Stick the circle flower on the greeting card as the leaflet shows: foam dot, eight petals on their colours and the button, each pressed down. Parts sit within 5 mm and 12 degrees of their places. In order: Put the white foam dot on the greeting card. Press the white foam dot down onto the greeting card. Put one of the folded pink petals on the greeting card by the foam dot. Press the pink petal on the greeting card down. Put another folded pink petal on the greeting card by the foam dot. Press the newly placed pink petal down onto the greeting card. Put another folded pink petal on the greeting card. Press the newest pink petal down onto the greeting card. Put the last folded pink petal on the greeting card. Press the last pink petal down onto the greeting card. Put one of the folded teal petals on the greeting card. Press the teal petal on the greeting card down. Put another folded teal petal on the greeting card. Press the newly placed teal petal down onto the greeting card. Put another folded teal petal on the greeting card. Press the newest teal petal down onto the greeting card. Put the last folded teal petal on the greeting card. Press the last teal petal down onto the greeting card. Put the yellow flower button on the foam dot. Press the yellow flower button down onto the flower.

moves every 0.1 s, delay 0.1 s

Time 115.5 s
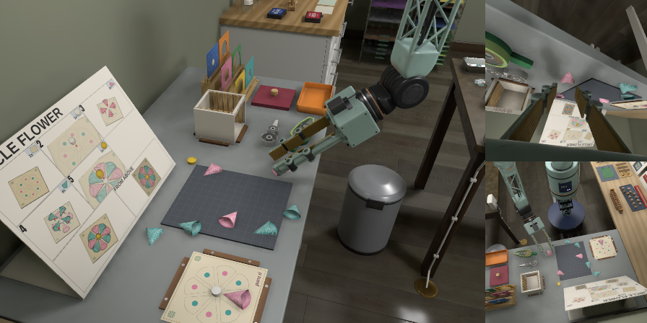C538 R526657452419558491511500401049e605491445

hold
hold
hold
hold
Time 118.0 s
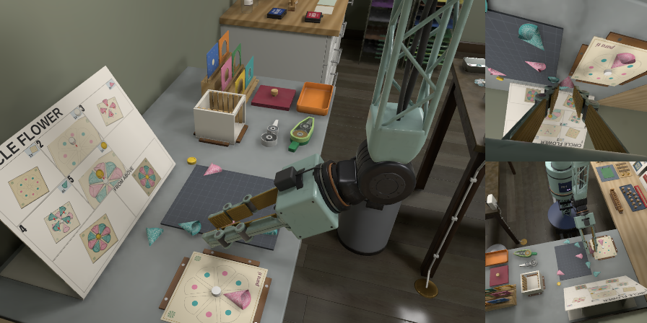C538 R486649380421558517479500402038e565482364

R477508456501506500500
R481509463501505500500
R487508476500503500500
R494505489
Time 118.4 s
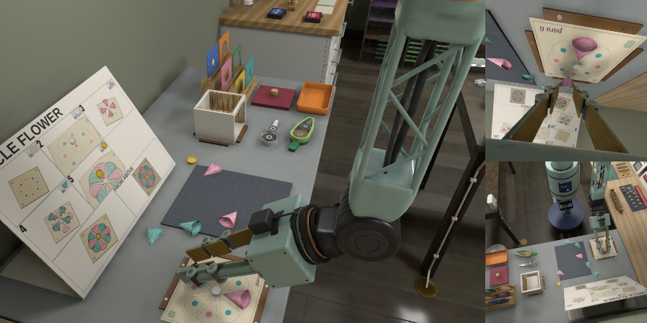C538 R478652364422558523472501404038e560486344

hold
hold
hold
R500500500
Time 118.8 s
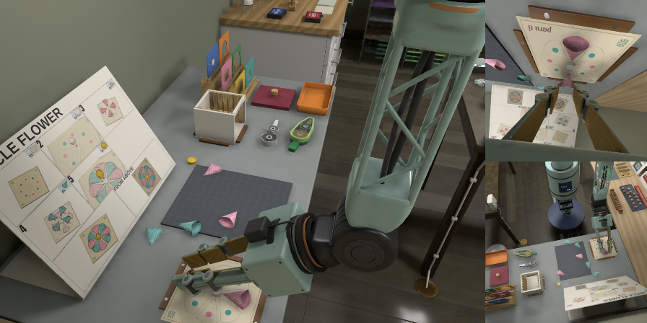C538 R478653364422558523472500404038e559486344

hold
R500504499
R500510499500501500500
R500513500
R500511500
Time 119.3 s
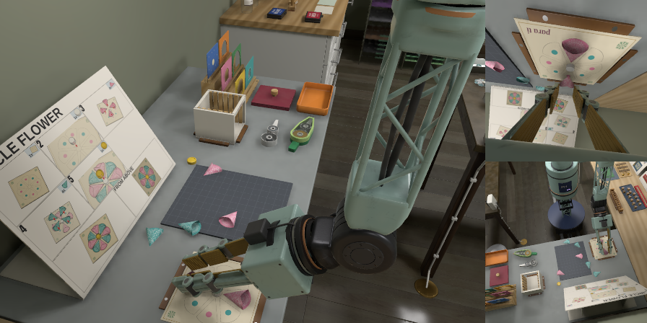C538 R478656363422559523471500404038e557489343

R501507500
R500504499500500500510
R500501500500500500508
hold
